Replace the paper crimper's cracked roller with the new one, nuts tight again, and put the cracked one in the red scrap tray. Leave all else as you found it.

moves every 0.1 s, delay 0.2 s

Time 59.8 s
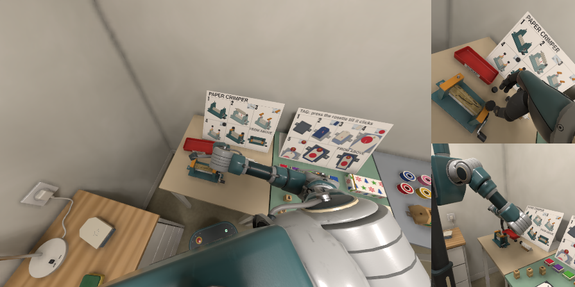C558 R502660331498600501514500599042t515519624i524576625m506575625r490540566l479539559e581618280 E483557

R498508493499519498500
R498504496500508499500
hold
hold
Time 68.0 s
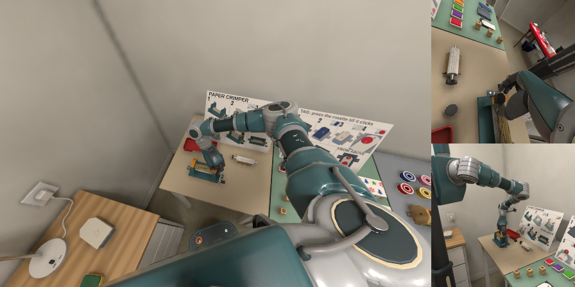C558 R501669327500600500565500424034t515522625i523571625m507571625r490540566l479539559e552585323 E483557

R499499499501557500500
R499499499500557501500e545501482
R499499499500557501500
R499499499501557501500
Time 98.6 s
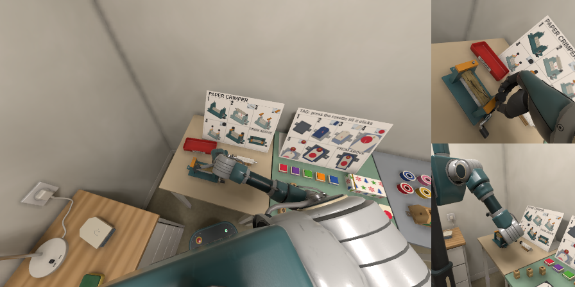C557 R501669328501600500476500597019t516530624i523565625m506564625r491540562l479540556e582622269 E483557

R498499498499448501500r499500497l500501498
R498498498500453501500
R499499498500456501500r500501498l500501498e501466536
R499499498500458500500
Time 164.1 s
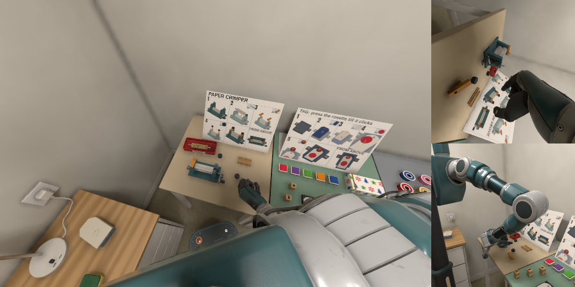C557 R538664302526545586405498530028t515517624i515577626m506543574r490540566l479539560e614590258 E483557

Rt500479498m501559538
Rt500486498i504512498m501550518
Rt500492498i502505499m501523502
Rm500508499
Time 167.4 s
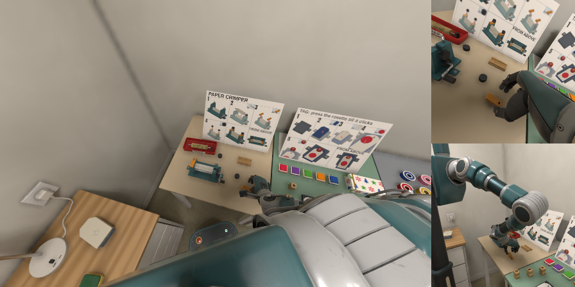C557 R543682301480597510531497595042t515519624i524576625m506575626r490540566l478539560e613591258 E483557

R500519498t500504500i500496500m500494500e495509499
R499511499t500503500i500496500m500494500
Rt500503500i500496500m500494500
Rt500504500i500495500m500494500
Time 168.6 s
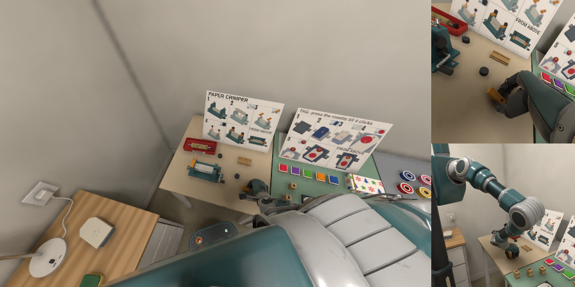C557 R544691301480597510531497595016t515528625i524559626m506558626r490540566l478539560e611596257 E483557

Rm499491496r500500497
Rt501516495i498492497r500500497l501500497
Rr500500497
Rr500500497l500500498
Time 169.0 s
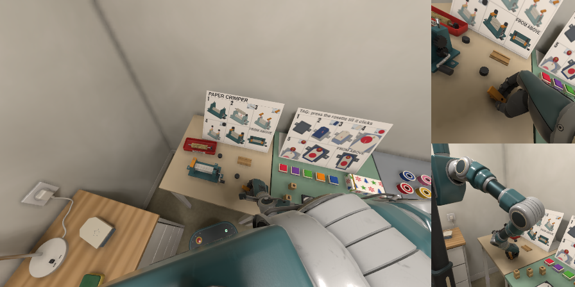C557 R544691301480597510531497595013t516531624i524560625m506558625r490540563l479539557e610596257 E483557

R500497499r500501497l500500498
R500493499
R496483502501497499500r500501498l500501498
R489471505503491498500
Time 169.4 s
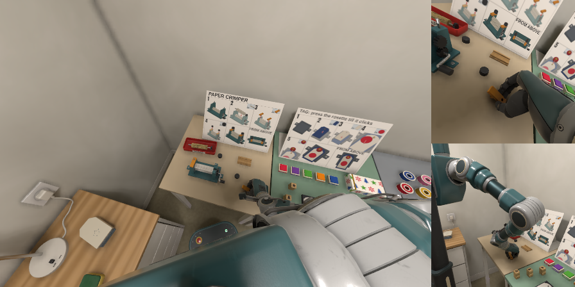C557 R544691301480597510531497595013t516531624i523560625m506558625r490540559l479539554e611596257 E483557

R480464511505481495500
R470466516507471492500r500501499l500501499
R463471521508464491500
R460477521508461491500
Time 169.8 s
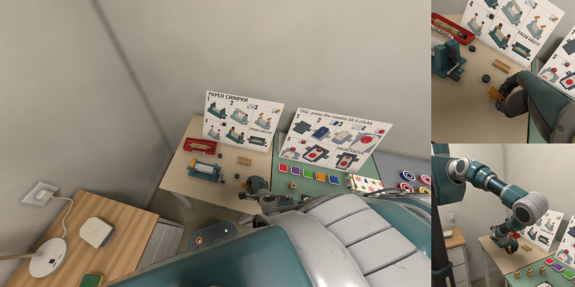C557 R540681303482598510519493598013t516531624i523560625m506558625r490541557l479540552e613591260 E483557

R460481522507461490500r499501499l500501500
R461484521506461489500
R460487522505461489500e489499533
R460489522505461489500e486498538
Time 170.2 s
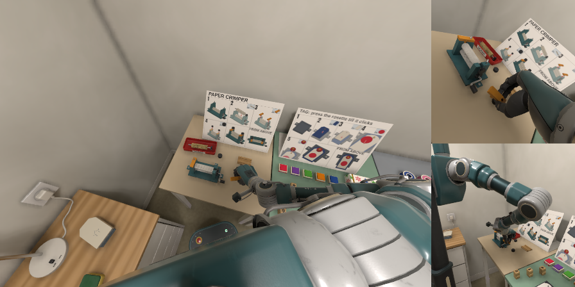C557 R526671312489599513466484593013t516531624i523560625m506558625r490542556l478541551e612590268 E483557

R461491522504461489500
R462493520503462489500
R467496518502467491500
R474499513501475493500
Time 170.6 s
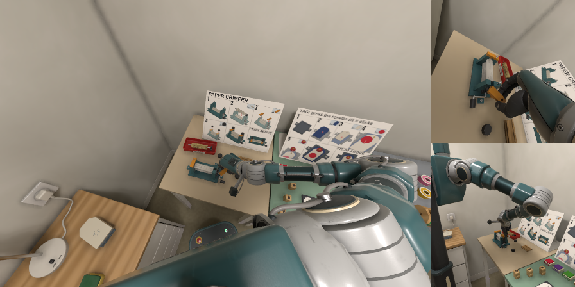C558 R512667319497599516426487566013t516531624i523560625m506558625r490542556l478542551e606590282 E483557

R485501507500485495500
R493501502500493498500
hold
hold
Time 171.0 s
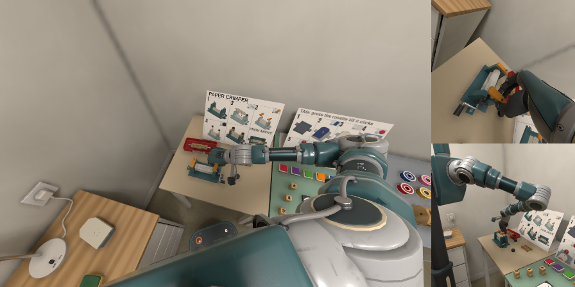C558 R501666326502598518405497530013t516531624i523560625m506558625r490542556l478542551e598588296 E483557

hold
hold
hold
hold
Rt500516495i500493498r500501500
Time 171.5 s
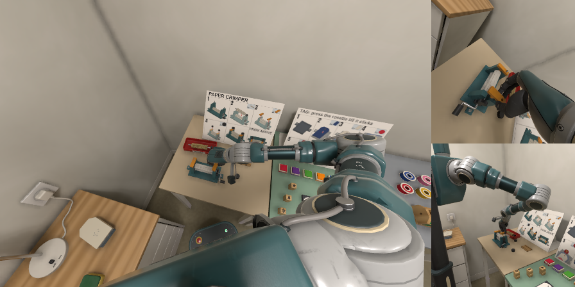C558 R500666327502598518404497527013t516531624i523560625m506558625r490542556l478542551e597588296 E483557

hold
R499500498
R499500497
hold
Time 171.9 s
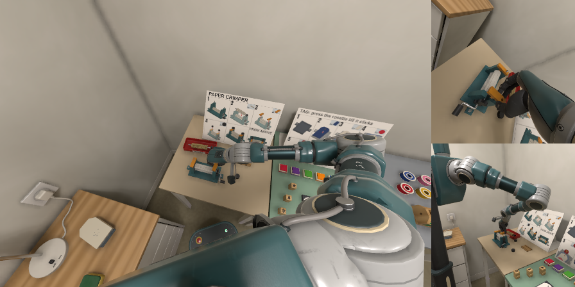C558 R500666327502598518404497527013t515531624i524560625m506558625r490543556l478542551e597588296 E483557

hold
hold
R499502499500495499500
R498505500500491499500
R498507500500492499500
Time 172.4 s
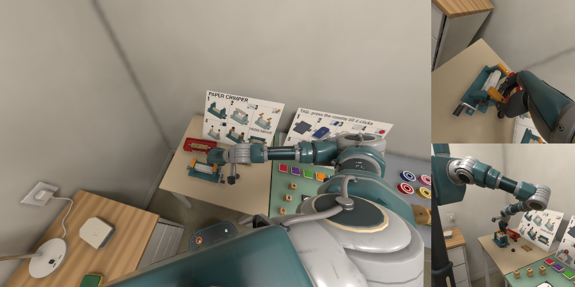C558 R500666326502598518404497527013t515531624i524560625m506558625r490543556l478542551e597588296 E483557

R498507499
R499505498
R500503498
hold
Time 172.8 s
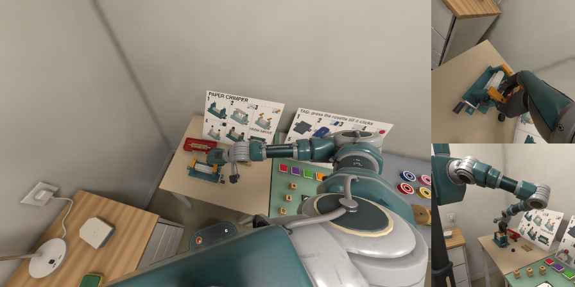C558 R500669326502598518402499518013t515531624i524560625m506558625r490543556l478542551e596587298 E483557

Rt502516495
hold
hold
R499505498
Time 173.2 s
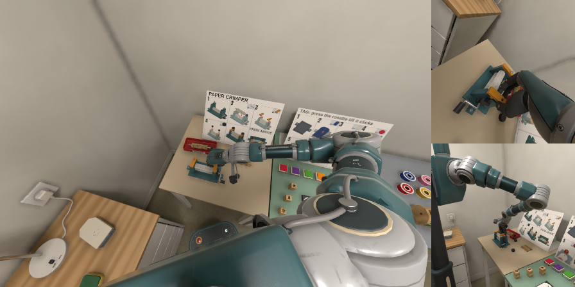C558 R500670326502598518402498518013t515531624i524560625m506558625r490543556l478542551e595588298 E483557

R499510498
R499510498
R500506498
hold
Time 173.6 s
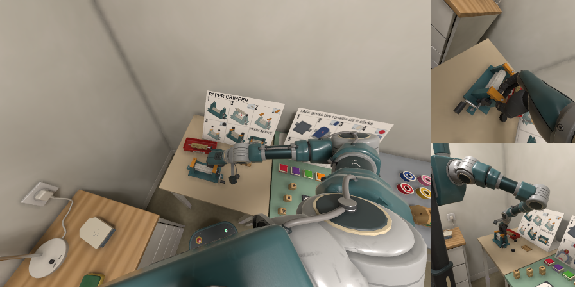C558 R500672326502598518402499518013t515531624i524560625m506558625r490543556l478542551e595589298 E483557

hold
Rt502512497i499495499m499493497
Rt501504499i500498499m500497499
Rt500499500i500501500m500501500
Rt500499500i500501500
Rt500498500i500502500m500502500
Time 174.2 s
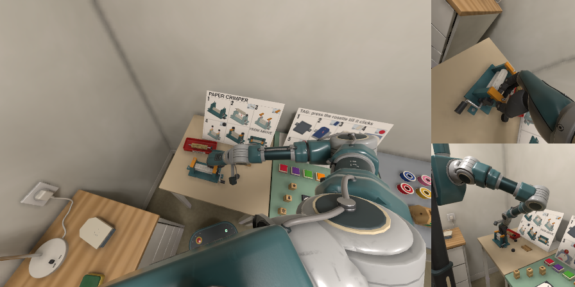C558 R500673326502598518402498518014t515530624i524560625m506558626r490543556l478542551e595590298 E483557

Rt500498500i500503500m500502500
R499500499t500496500i500506500m500506500r500499501l500499501
Rt500498500i500507500m500507499r500500503l500500503
Ri500507501r500499504l500499504
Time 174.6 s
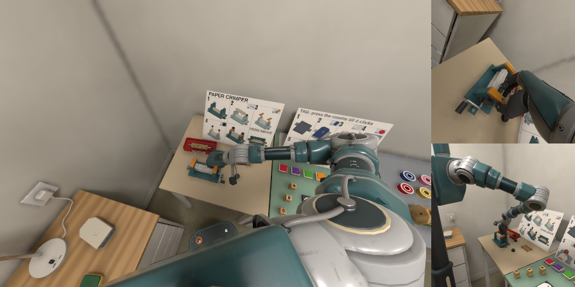C558 R500673326502598518402498518018t515528624i524561625m506561626r490543556l478542551e595590298 E483557

Ri500505501m500502500r500497504
R499498499t501498500i500506500m500503500r500498504l501498504
R499489499t501495500i500510500m500506500r500498504
R501479498500502500500t500497500i500504500m500503500r500500502l501499503
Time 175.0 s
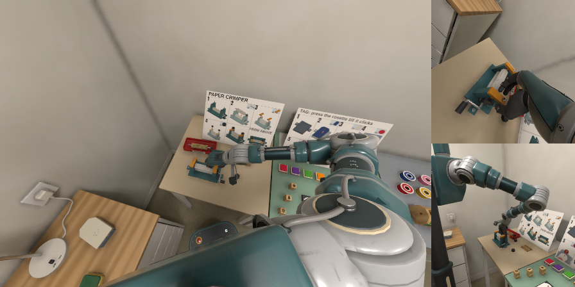C558 R500673326502598518402499518027t514526624i524568625m506568625r490541560l478541555e595590298 E483557

R509473497499512502500t500494500i500503500m500505500r500500502
R520476494497524504500t500496500i500500501
R531488492495536506500i500501500r500500502l500500501
R536502491495543506500i500499500e522502466
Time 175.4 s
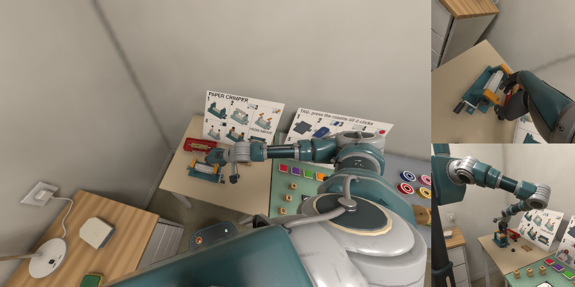C558 R501666326502598517403498524037t515521624i524575625m506573625r490540564l478539559e598587296 E483557

R538515492495547505500e515507469
R537522493495547504500e508512474
R536530492494547503500e503517477
R534536492495544502500
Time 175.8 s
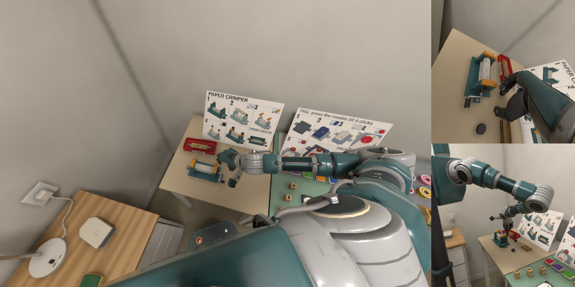C558 R514665323501600509430494572042t515519624i524575625m506575625r490540566l478539560e606588284 E483557

R525535493496533501500
R515530495498519500500
R506518498499508500500
hold
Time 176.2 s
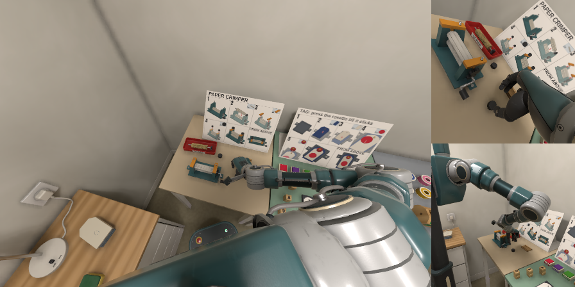C558 R528678320500600501481499598042t515519624i524575625m506575625r490540566l478539560e606595276 E483557

R499501499
hold
hold
hold
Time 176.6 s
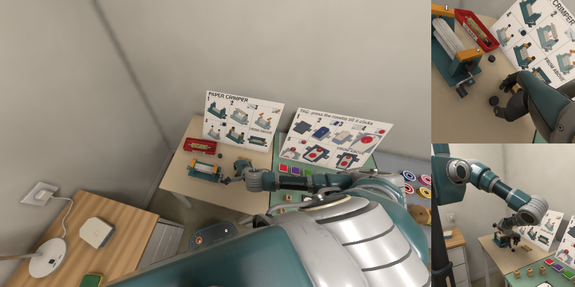C558 R529683320500600500488499599042t515519624i524575625m506575625r490540566l478539560e605598274 E483557

hold
R499509498t500502500i500499500
R500518497t500506500i500497500m500498500r500501499l501500499
R500522497t500504500i500495500m500496500r500501500l501500500
R500519498t500504500i500495500m500496500
R499512499t500503500i500495500m500496500
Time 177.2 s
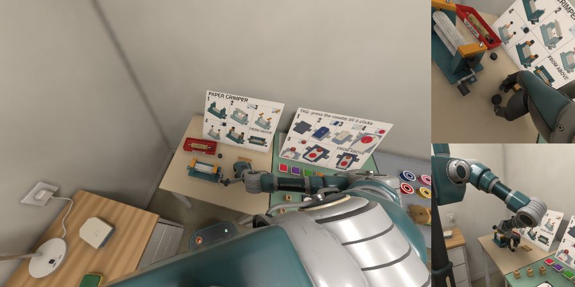C558 R530688319500600500488500599036t515522624i524573625m506574625r490540566l479539559e604600274 E483557

Rt500503500i500495500m500496500
Rt500503500i500495500m500496500
Rt500504500i500494500m500496500
R500499499t500504500i500494500m500496500
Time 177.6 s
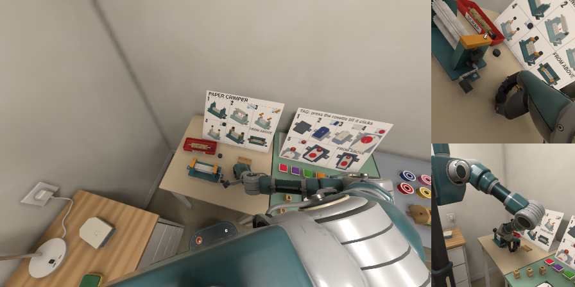C558 R529692319500600500488500599027t515526624i524566626m506569625r490540566l479539560e602602273 E483557

Rt500499500i500499500m500496500
Rt500502499i499498499m500499500
Rt500509498i499496499m500498499r500500499l500500499
Rt501514496i499493498m500496498r500500497l500500497
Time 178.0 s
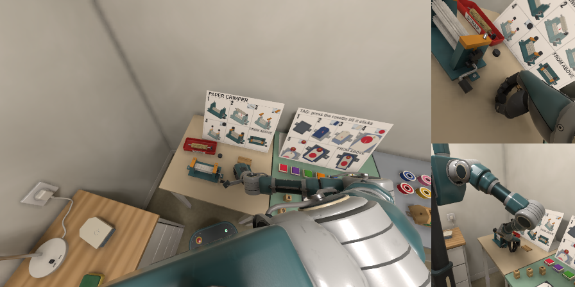C558 R530692319500600501488499599023t515526625i524563626m506565625r490541566l479539560e602602273 E483557

Rt501513497l501500497
Ri499493498m500494498r500500497
Rr500500497l501501498
Rl500500498
Rt501509498i499494498m500496498r500500497l500500498
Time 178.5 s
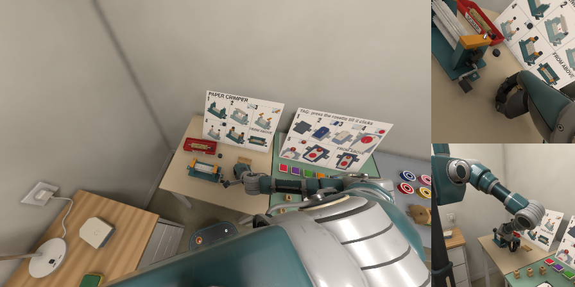C558 R530692319500600500488500599020t515529624i524562626m506565625r490540563l479539557e602602273 E483557

Rl500500498
Rr500501497l500501498
Rt501510498i499495499l500501498
R499499500
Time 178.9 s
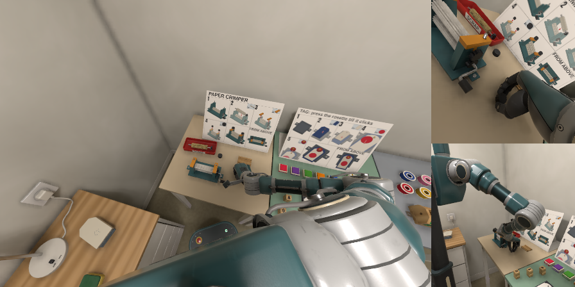C558 R530692319500600500488500599020t515528624i524561625m507565625r490540560l479540554e602602273 E483557

Rr500501498l500501499
hold
hold
R500495499i499494498r499501499l500501499
R499488499500499500500
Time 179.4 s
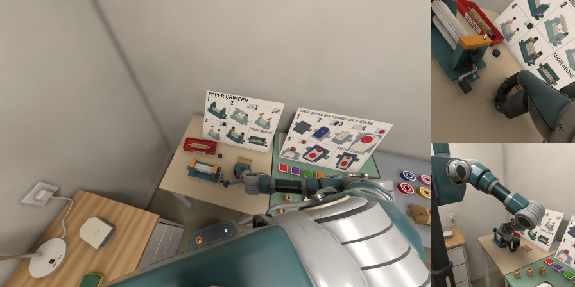C558 R530691320500600500488500599020t515529624i524562626m507565625r490542556l478541552e602602273 E483557

R497476499500489500500
R493467500500477499500
R491467502500465499500e517459518
R489473503500458500500t502512497i499494498m499495499r500501500
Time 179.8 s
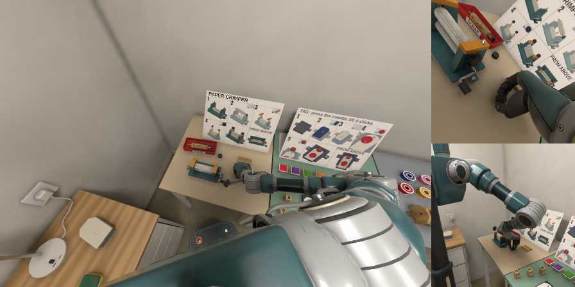C558 R529687320500600500483500599020t515528624i524561626m507565625r490542556l478542551e604599274 E483557

R489480503500456500500t502514496i499493498m499494498
R489484501499457500500
R490488501499463501500
R492490502500468501500
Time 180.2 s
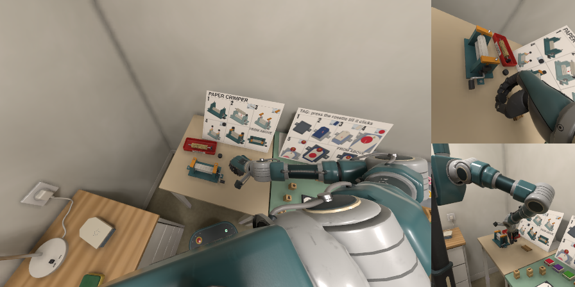C558 R525676321501600501435500576019t516529624i524561626m506565625r490543556l478542551e609585281 E483557

R493492501500472501500
R493493502500474500500
R493494502500475500500
R493495501500475500500
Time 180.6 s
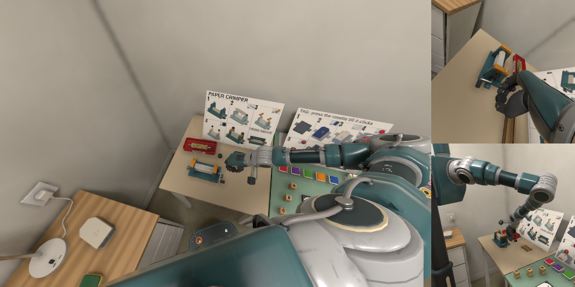C558 R522672321501600501408500538019t516529624i524561626m506565625r490543556l478542551e607576290 E483557

R493495500500475500500t500511497m500495498
R491494500500470499500t500509498i499494498m500496499
R489492500499462500500
R487491501499456500500
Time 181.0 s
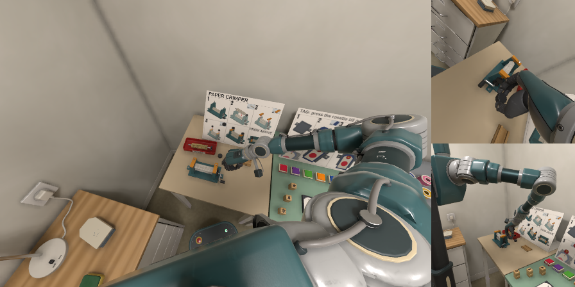C558 R520670322500600501400500505019t516529624i524561626m506565625r490543556l478542551e603571298 E483557

R487491501499454500500t501512497i498494498m500494498
R487492502500454500500t501513497i498493498
R488493502500454500500t501514496
R488494502500454500500
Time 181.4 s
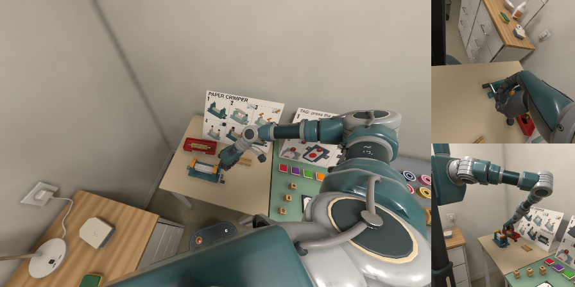C558 R515667323500600500413500450019t515529624i524561625m506565625r490543556l478542551e595575305 E483557

R488495502500454499500e458503527
R488495502500454499500e457500525
R488495502500454499500e455499523
R489496502500454499500e457499519
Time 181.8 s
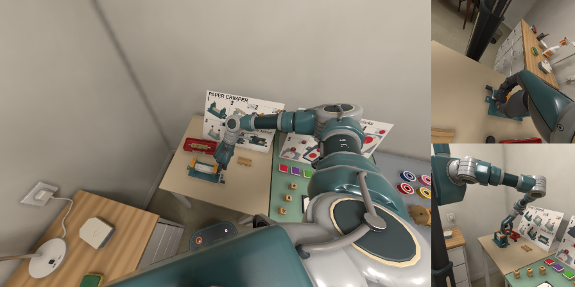C558 R511664324499600500460500408019t515529624i524561626m506565625r490543556l478542551e581578315 E483557

R489496502501454499500e458498516
R489496502501454499500e460498513
R488497502501454499500e461496511
R488498502501454499500e461491511
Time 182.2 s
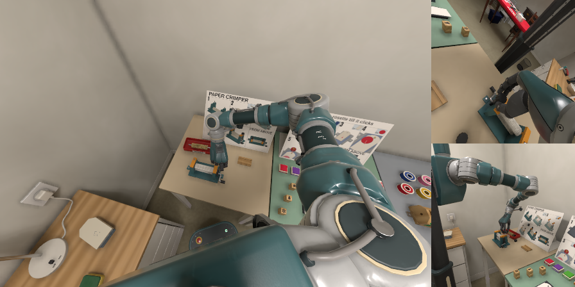C558 R507662325499600500522500403019t515529624i524561626m506565625r490543556l478542551e564577323 E483557

R488498502500454499500e464489509
R490501502500461499500e472494505
R493507500500472499500e480499502
R496508500501485500500
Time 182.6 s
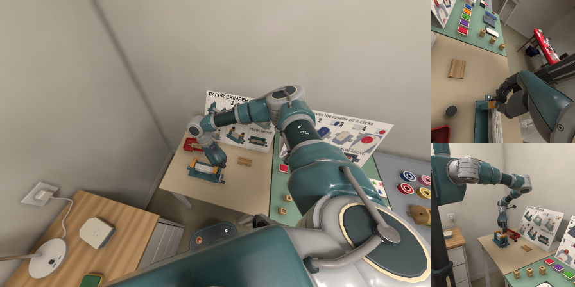C558 R503662326500600500571500429019t515529624i524561626m506565625r490543556l478542551e549574328 E483557

R498504499500494500500t500509498i499494498m500495498
hold
hold
R499500499i499495498
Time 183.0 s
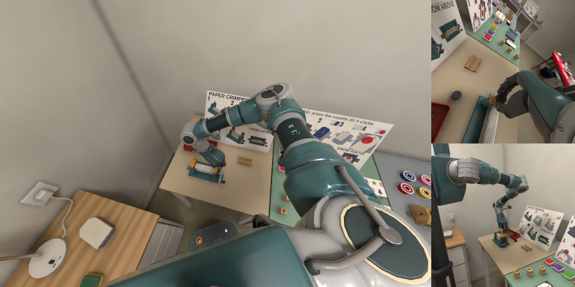C558 R501664327500600500591500458019t515529624i524561626m506565625r490543556l478542551e544574328 E483557

R499500499501500500500
hold
hold
R500503500
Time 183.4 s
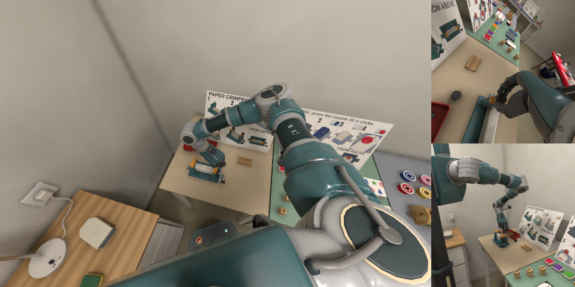C558 R501664327500600500591500458020t515528624i524561625m506565625r490543556l478542551e544574328 E483557

R501506501
R501508500
R500508499
R500507498
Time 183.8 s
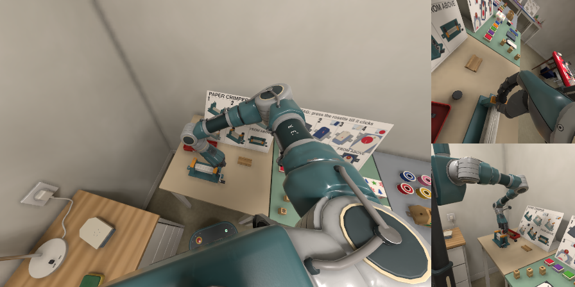C558 R501665328500600501591500458020t515528624i524561625m506565625r490543556l478542551e543574328 E483557

R499506498
R499504499
hold
hold
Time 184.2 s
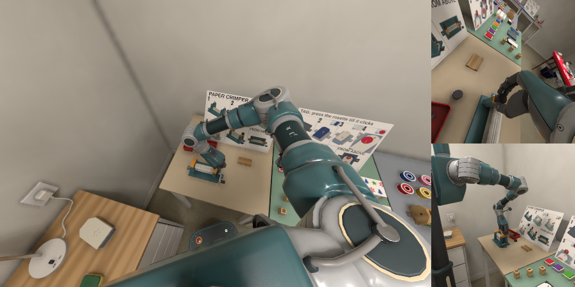C558 R501668327500600500591500458020t515528624i524561625m506565625r490543556l478542551e543576327 E483557

R500500499
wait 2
R500500499500522500500
R500500498500544501500
R501500498500557501500e528509494
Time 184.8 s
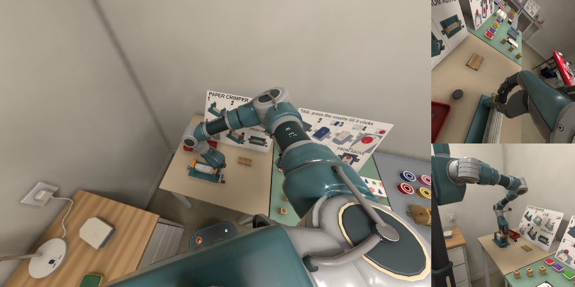C558 R501669328500600500591500458019t515528624i524561625m506565625r490543556l478542551e543577327 E483557

R501500497500557501500t502512497i499495499
R500500497500557500500t503513496m500494498e534505492
R500500497500557500500t503515496i499494499
R500501497500557500500i499494498
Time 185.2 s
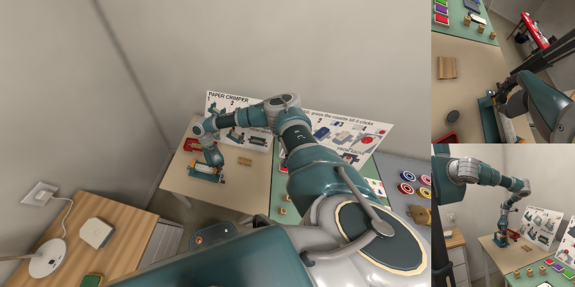C558 R501669327500600500544500410020t514528624i524561625m506565625r490543556l478542551e552580325 E483557

R500500497501557501500m500493498e547501483
R500500497501557501500
R499500497501557501500e545495480
R499501497500557501500
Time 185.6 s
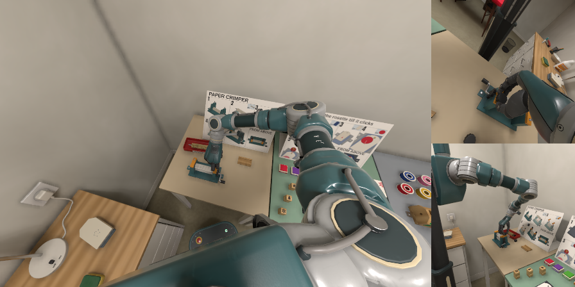C558 R501669327500600500468500405019t514529624i524561625m506565625r490543556l478542551e569582320 E483557

R499501497500555501500e536490481
R499500498501546500500
R499500498501535500500e514485495
R499501498501529500500
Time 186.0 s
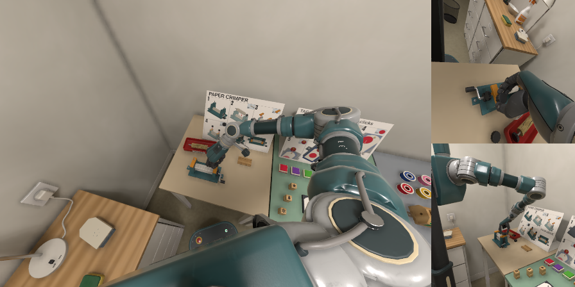C558 R501669327500600500415500448019t514529624i524561625m506565625r490543556l478542551e585579312 E483557

R499500497500527500500e510498493
R499500497500527500500e515514483
R499500497500528501500e518526474
R499500497501528500500
